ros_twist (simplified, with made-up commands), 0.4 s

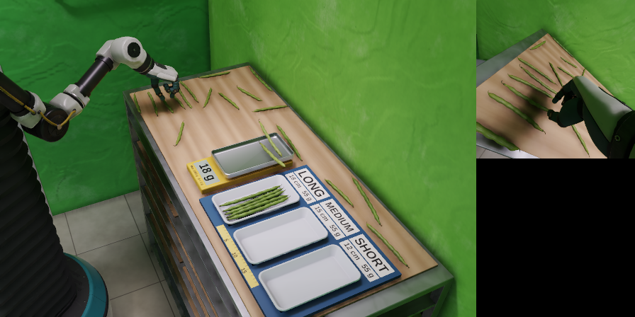R 548 -307 66, 0 -3 -100, 83 -55 2, 7, tips 15 31 124, 15 62 125, 6 44 74, -10 40 66, -22 39 59. Base. Camera -517 -1202 966, 66 39 -65, 51 -86 0

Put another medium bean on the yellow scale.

twist: {linear: {x: 0.063, y: 0.082, z: -0.047}, angular: {x: 0.07, y: 0.02, z: 0.01}}
gripper: {position: 0.008}
thumb: {thumb_x: 0.000, thumb_y: 0.000, thumb_z: 0.000}
index: {index_x: 0.000, index_y: 0.000, index_z: 0.000}
middle: {middle_x: 0.000, middle_y: 0.000, middle_z: 0.000}
ring: {ring_x: 0.000, ring_y: 0.000, ring_z: 0.000}
little: {little_x: 0.000, little_y: 0.000, little_z: 0.000}
cmd_vel: {linear: {x: 0.000, y: 0.000}, angular: {z: 0.000}}
